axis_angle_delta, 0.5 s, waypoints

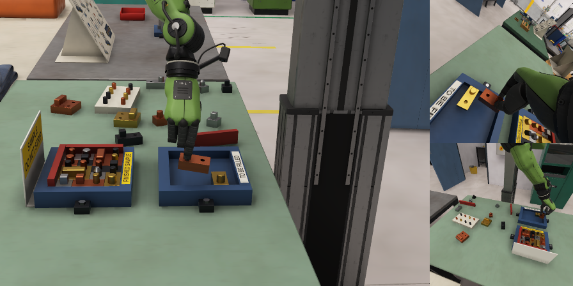R 230 -378 98, -13 -2 -99, 99 -2 -13, 1, tips 17 36 124, 16 60 125, 6 45 63, -10 43 55. Base. Camera 1270 -408 558, -92 7 -39, 6 100 4

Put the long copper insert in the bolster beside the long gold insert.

position: 0.1 0.0 -0.4; rotation: 0.29 -0.48 0.83 2.0; gripper: 0.0; thumb: 0.1 2.9 -1.3; index: 0.6 -3.0 -1.4; middle: 0.0 0.0 0.0; ring: 0.0 -0.1 0.0
base: 0.0 0.0 0.0
